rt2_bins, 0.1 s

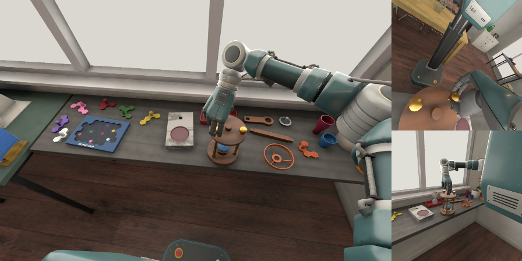R 474 -6 214, 1 1 -100, -95 30 0, 19, tips 15 29 124, 24 63 125, 6 63 125, -10 42 56, -22 42 51. Base. Camera 128 11 656, 59 11 -80, 18 -98 0

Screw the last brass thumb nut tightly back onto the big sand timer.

0 128 128 126 128 128 128 244 129 128 128 128 128 128 128 128 128 128 128 128 128 128 128 128 128 128
